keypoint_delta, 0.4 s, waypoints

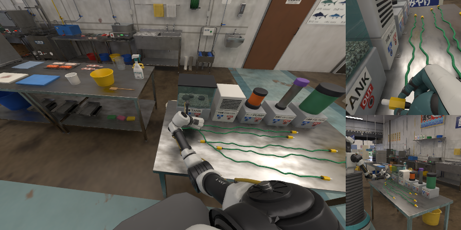R 186 609 571, 17 74 65, 97 0 -26, 6, tips 13 31 124, 16 58 125, 6 45 62, -10 43 56, -22 42 50. Base. Head -24 42. Camera 659, 1 69 72, 100 -1 0

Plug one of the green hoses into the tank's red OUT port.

R501500505506502496495502498t504512497i502489496m500500500r500500500l500500500 B500500500 E500500
